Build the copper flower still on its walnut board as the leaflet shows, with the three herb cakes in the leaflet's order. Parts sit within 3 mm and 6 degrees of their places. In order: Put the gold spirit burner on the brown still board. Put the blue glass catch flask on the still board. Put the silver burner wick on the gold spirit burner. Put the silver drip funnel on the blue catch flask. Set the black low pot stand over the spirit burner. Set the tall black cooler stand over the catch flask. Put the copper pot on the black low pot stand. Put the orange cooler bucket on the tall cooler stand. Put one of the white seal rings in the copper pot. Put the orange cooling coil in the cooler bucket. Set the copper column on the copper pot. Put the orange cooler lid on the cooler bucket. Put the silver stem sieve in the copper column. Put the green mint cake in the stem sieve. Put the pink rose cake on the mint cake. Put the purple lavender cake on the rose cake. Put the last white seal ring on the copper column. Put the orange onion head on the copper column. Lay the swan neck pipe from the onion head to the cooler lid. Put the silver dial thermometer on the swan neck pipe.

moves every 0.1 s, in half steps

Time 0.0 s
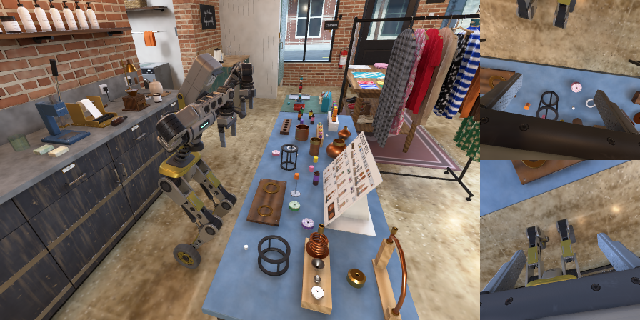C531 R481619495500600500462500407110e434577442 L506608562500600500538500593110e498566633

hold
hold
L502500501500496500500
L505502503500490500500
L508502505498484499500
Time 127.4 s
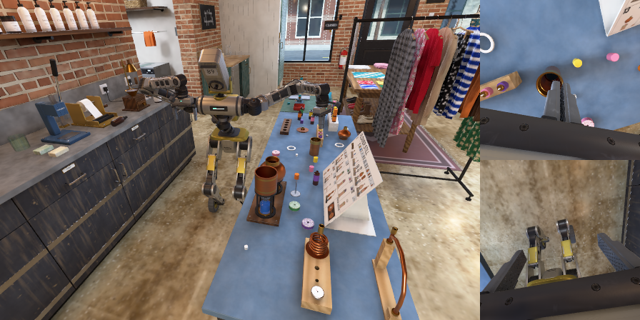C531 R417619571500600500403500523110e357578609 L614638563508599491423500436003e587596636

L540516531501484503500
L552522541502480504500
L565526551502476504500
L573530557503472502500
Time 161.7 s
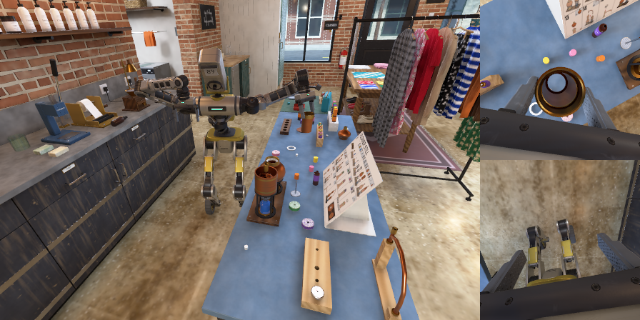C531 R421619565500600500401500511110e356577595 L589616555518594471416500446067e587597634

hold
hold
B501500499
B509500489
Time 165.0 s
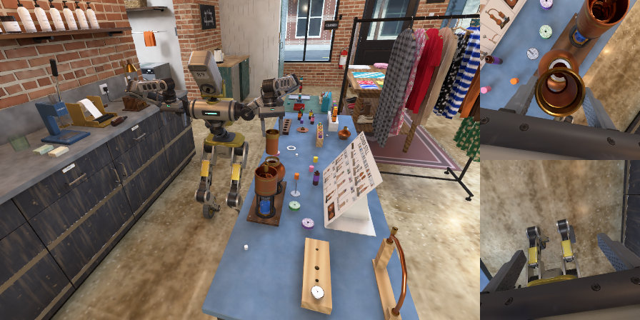C531 R405619552500600500404500527110e347577592 L531613491503594466400500490067e565574571

L499500480498502499500
L499502468
L499504464
L499512473
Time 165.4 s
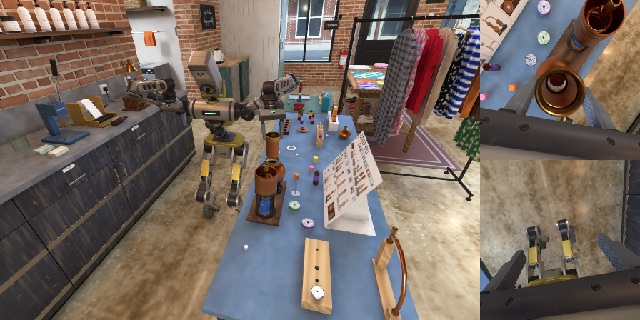C531 R405619552500600500404500527110e347577592 L531614484503594466400500491067e562573567

L499520487
L500520496
L500516500
L500514500
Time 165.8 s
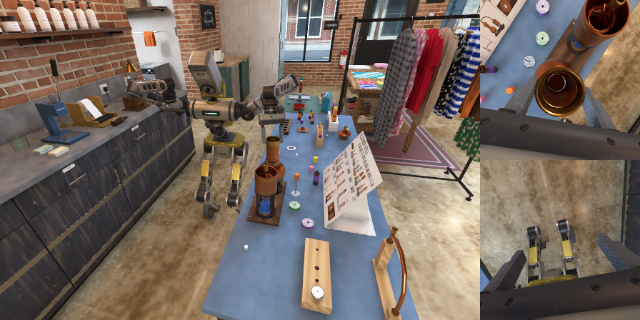C531 R405619552500600500404500527110e347577592 L531618483503594465400500491067e562574566

L500512500
L500512500
L500512500
hold
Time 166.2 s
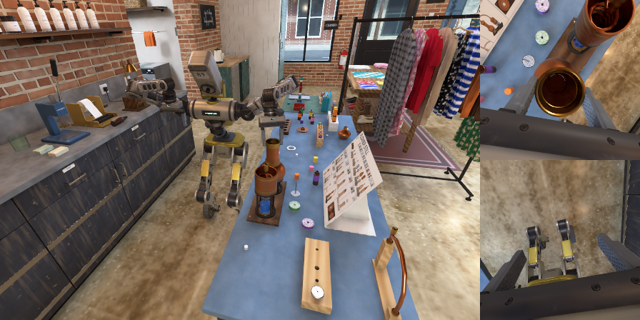C531 R405619552500600500404500527110e347577592 L531621483503594465400500491067e563574566

hold
hold
L500498500500500500517
hold
L500498500
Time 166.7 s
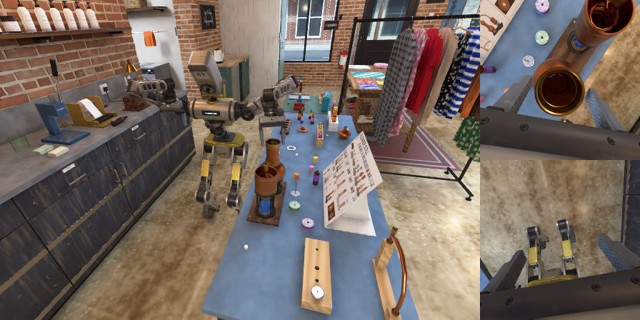C531 R405619552500600500404500527110e347577592 L531621483503594465400500491084e563574566

hold
hold
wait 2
L500486500
L500468500
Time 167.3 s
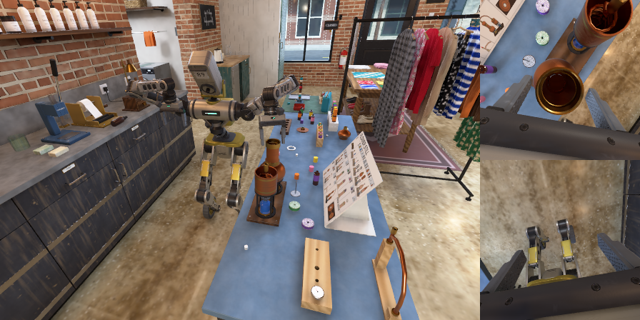C531 R405619552500600500404500527110e347577592 L531618483503594465400500491084e563574566

L499446502498502499500
L497430505
L486418517500506500500
L475412531500512500470
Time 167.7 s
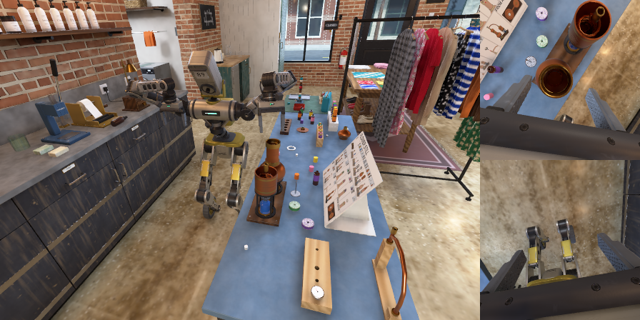C531 R405619552500600500404500527110e347577592 L529602486502594465400500495084e559569567

L466420552497518501500
L458434568497524501500
L453448579497528501500e513500535
L451462587497532501500e520508535
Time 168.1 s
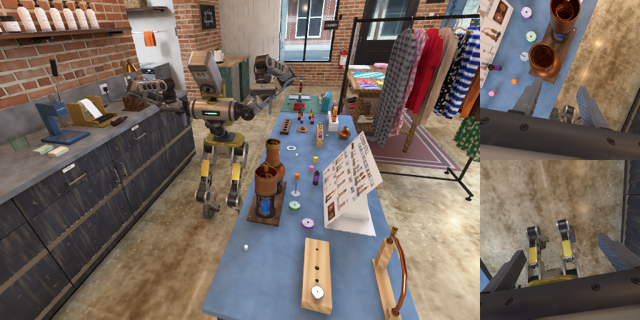C531 R405619552500600500404500527110e347577592 L519588501495593462401500514054e560566575

L455474592497536501500e523514534
L459484593497536501500e525520531
L463492590499536502500
L467498588499538502500
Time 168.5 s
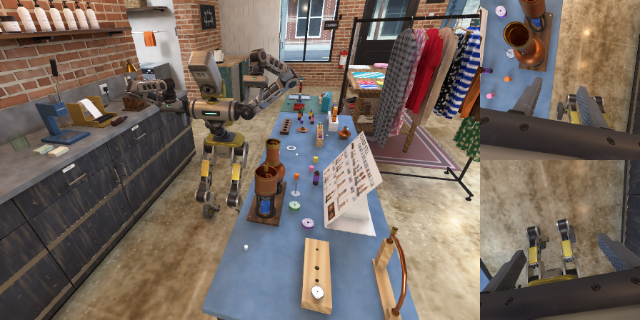C531 R405619552500600500404500527110e347578592 L510585522484592463409501541054e565571582

L472502587499538502500
L476504585499538502500
L480508582498536503500
L481512581498536503500
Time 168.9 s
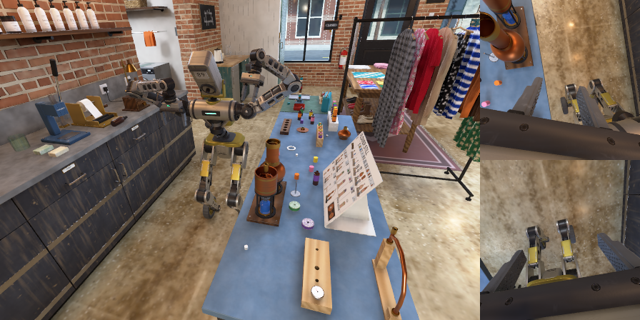C531 R405619552500600500404500527110e347578592 L505586540473590466424501565054e571578586

L487514580499538502500
L491514577501538503500
L493516577500538504500
L499518575500538504500
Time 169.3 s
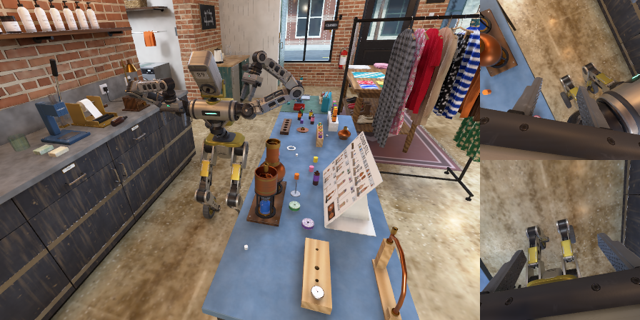C531 R405619552500600500404500527110e347578592 L503589558462589474445501584054e576586586

L503520573501536503500
L504522572501536503500
L507522571501538503500
L510522569500538504500
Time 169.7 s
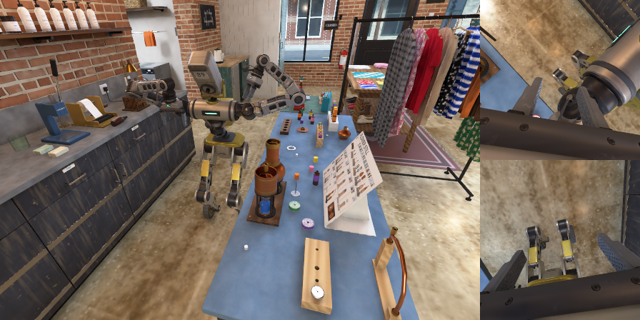C531 R405619552500600500404500527110e347578592 L504594574455588485471501596054e579596583

L513522568500538504500
L516524567501536503500
L520526565501536503500
L524526563502538504500
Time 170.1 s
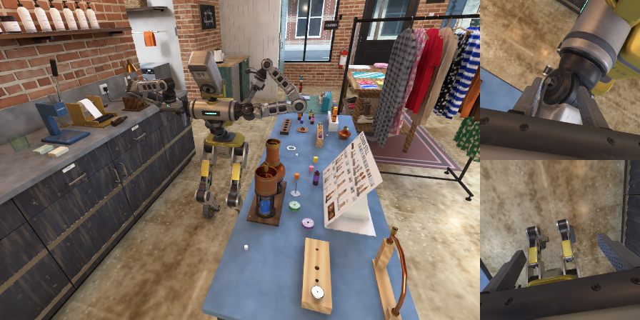C531 R405619552500600500404500527110e347578592 L508600588450586498499501600054e581606579

L526526562502538504500
L525522554502532504500
L515512531502518501500
hold
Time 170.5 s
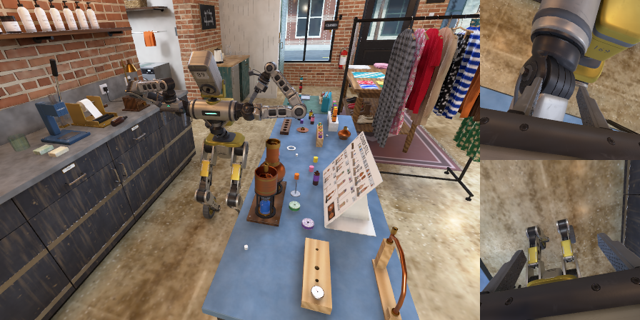C531 R405619552500600500404500527110e347578592 L513604598449586508517501598054e581613573

hold
hold
L503488509503504499500
L510480521503508499500
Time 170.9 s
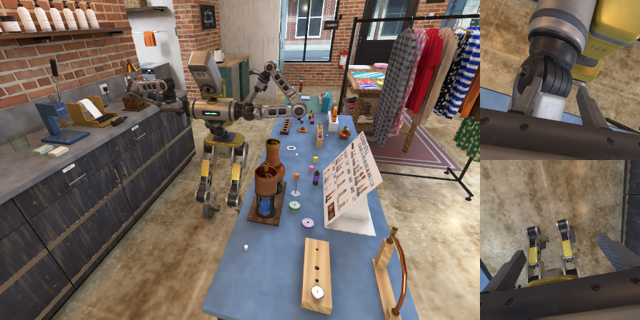C531 R405619552500600500404500527110e347578592 L513602599449586511520499598054e581612574

L522486543500514500500
L537498564500522500500
L548514581500528500500
L555526588502532501500
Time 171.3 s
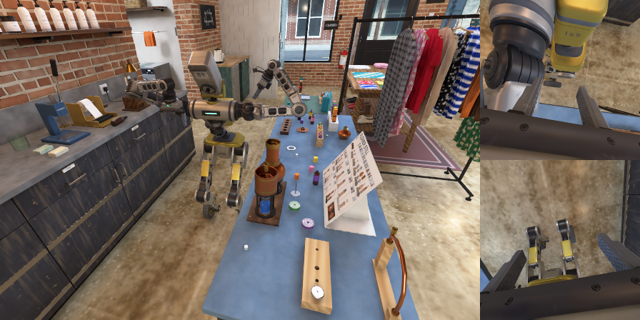C531 R405619552500600500404500526110e347578592 L522603614452586519536500593054e581612575

L559536588502534501500
L562540588500536500500
L564544585501536498500
L566548583503536499500
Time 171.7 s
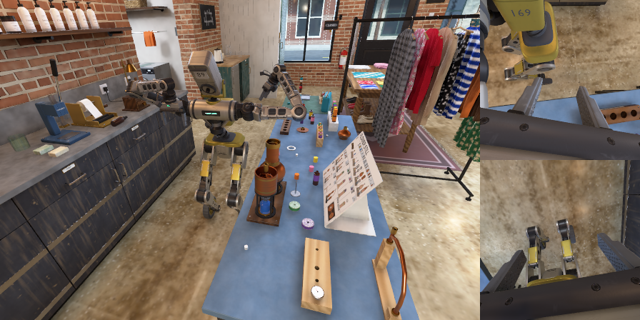C531 R405619552500600500404500527110e347578592 L535612633458585531559500580054e580616572

L569550578503536499500
L571552574501538498500
L573554571501538498500
L576556566503538499500
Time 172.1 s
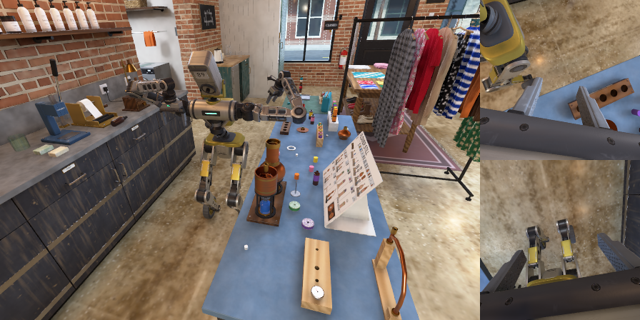C531 R405619552500600500404500527110e347578592 L551624649468585541579500561054e580618569

L578558560503538499500
L581560555503538499500
L583560549503540499500
L585562541501540498500
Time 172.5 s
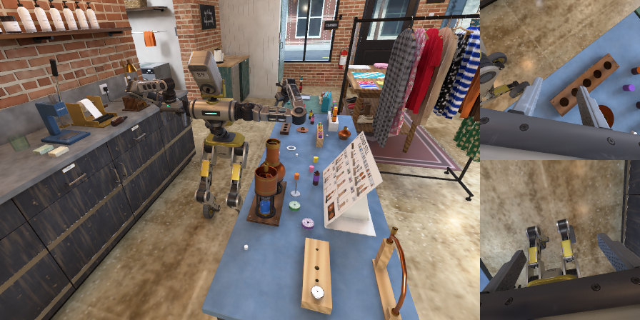C531 R405619552500600500404500527110e347578592 L569637661481585549593500536054e579619568

L589564531501538498500
L590564523502538501500
Re501500498 L593564510503538499500e497510493
L594564499501538498500
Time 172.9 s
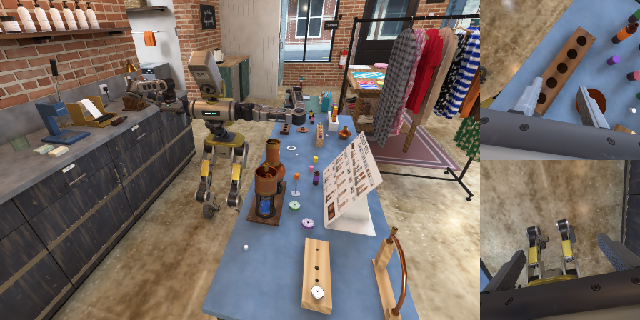C531 R405619552500600500404500527110e347578592 L589651665496585553600500508054e579620567

L592560483501534498500
L587558468501532498500
L574546462503526499500
L557536460502518501500
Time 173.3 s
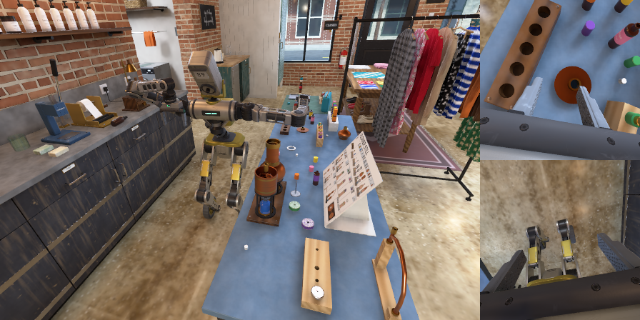C531 R405619552500600500404500526110e347578592 L606662658507584553599500487054e577621562

L537526469500510500500
L520516480498506499500
L509508489
hold
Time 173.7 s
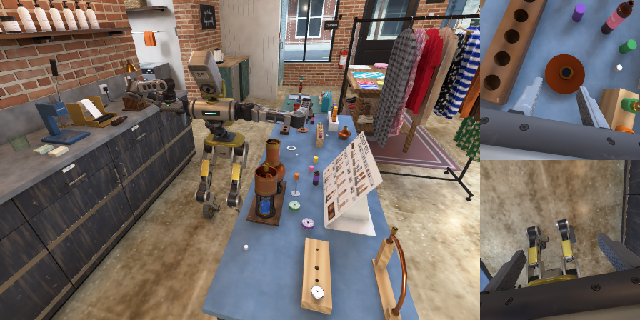C531 R405619552500600500404500527110e347578592 L610666654509585552599500483054e576622560

hold
L500500500
L500502500
L505508503
L509516508502500501500
L515526514
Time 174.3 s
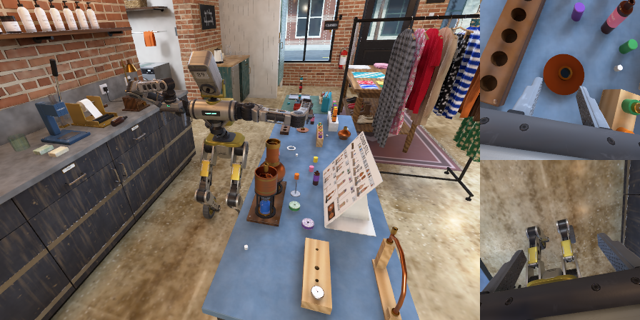C531 R405619552500600500404500527110e347578592 L611668655509585553599500483054e576622561

L517534518
L515540521
L514542523
L508538522
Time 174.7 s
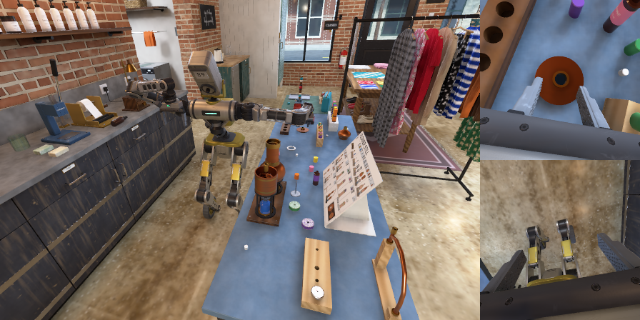C531 R405619552500600500404500526110e347578592 L615676660509585553599500483054e579621566

L502530518
L503520514
L502514508
hold
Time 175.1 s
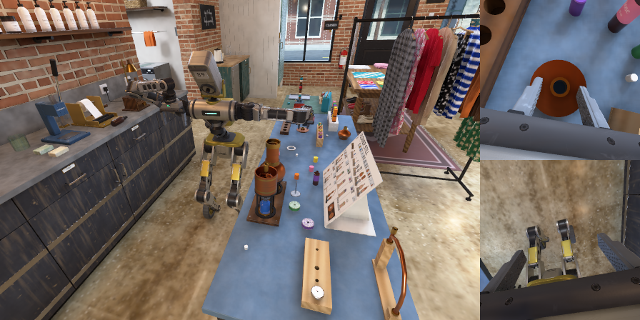C531 R405619552500600500404500527110e347578592 L615681663509584553599500483054e580620570

L500502500
L500500500500500500460
L500500500500500500460
L500500500500500500464
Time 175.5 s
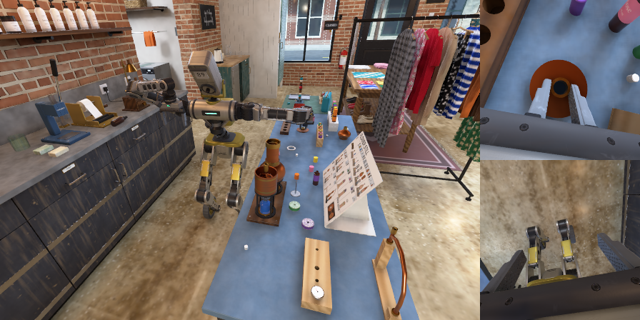C531 R405619552500600500404500527110e347578592 L615682663509584553599500483028e580620570

hold
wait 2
L500484500
L501466498
L499452490500504500500
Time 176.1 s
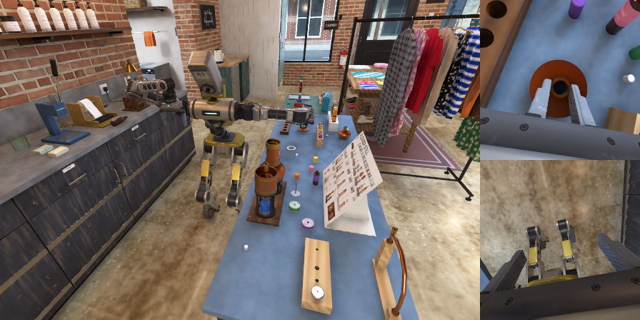C531 R405619552500600500404500527110e347578592 L616678663509585553599500483028e580620570

L496446473500510500500
L491454440500520500500
L487466410500530500500e459520416
L484470399500534500500e449524413
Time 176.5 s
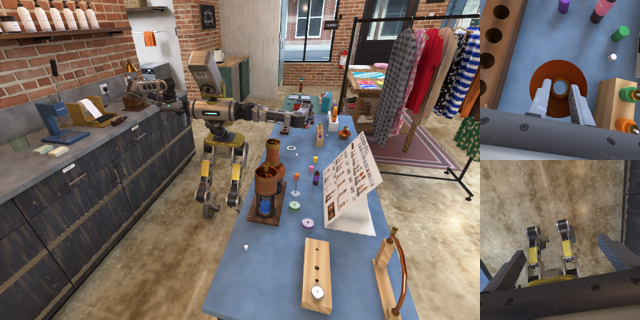C531 R405619552500600500404500527110e347578592 L614668650517584551595500468028e574623557

L482472398500536500500
L479472396500538500500
L477470395499538502500
L477468395499536502500
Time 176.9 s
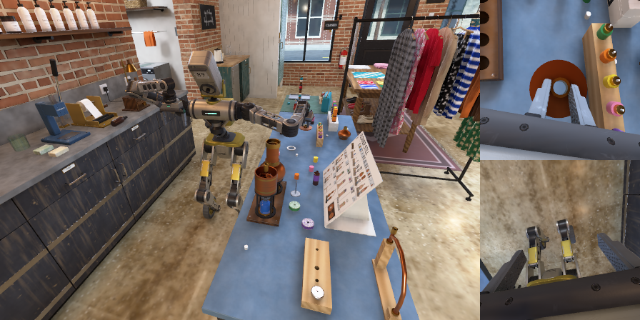C531 R405619552500600500404500527110e347578592 L610661627531584544582500443028e561626539

L476468397500536500500
L474468397500536500500
L471466398499538502500e426510457
L471466398499538502500
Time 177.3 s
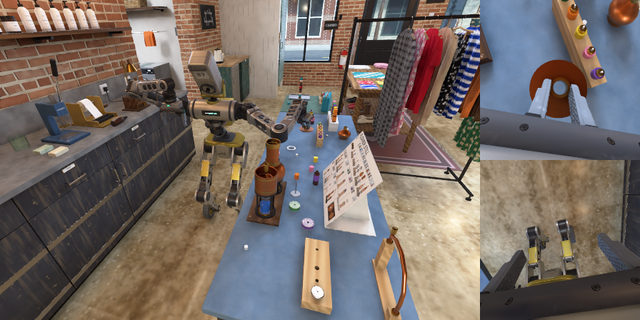C531 R405619552500600500404500526110e347577592 L604654604542584534563500422028e544628527

L470466399500538500500
L467466400500536500500
L467464400499536502500
L467464400499538502500
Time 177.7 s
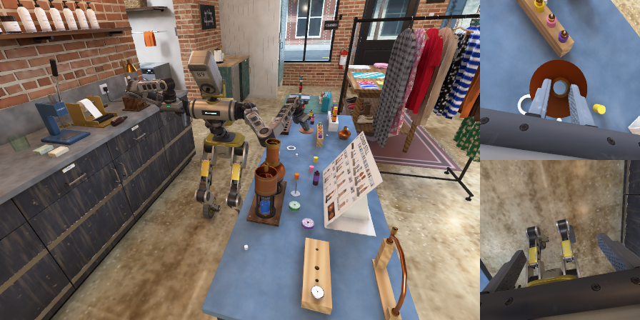C531 R405619552500600500404500527110e347577592 L597646582550584520538500408028e526628520

L463464402502538501500
L460462403500538500500
L460462403499538502500
L459462405499536502500e435492498
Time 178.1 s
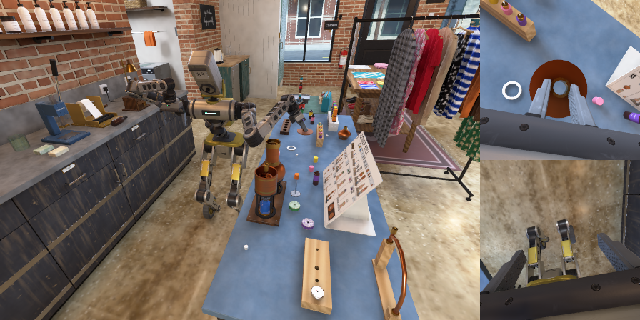C531 R405619552500600500404500527110e347577592 L588638560553584505510500400028e509626518

L459462405500536500500
L457460405500538500500
L455460407500538500500
L454460409500538500500
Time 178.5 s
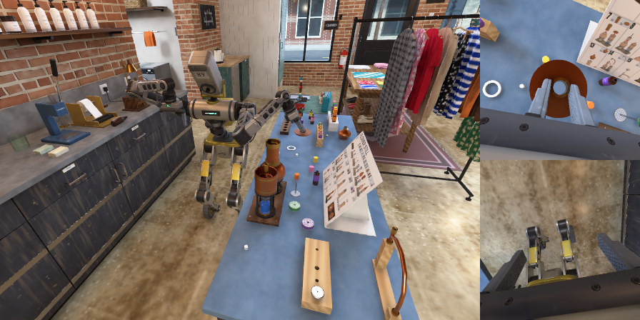C531 R405619552500600500404500527110e347577592 L579629539553584490481500402028e495623519

L452462409500538500500e442468512
L450462411499538502500e437456516
L448460411499538502500
L447460413498536499500
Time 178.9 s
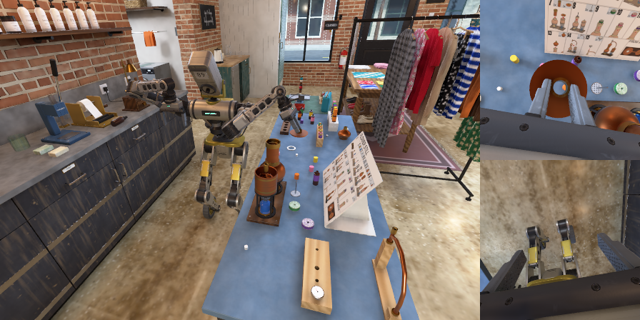C531 R405619552500600500404500527110e347578592 L568621519547585476454500411028e483615522

L447460413498536499500
L444460414500538500500
L442462417500538500500
L441464419499538502500
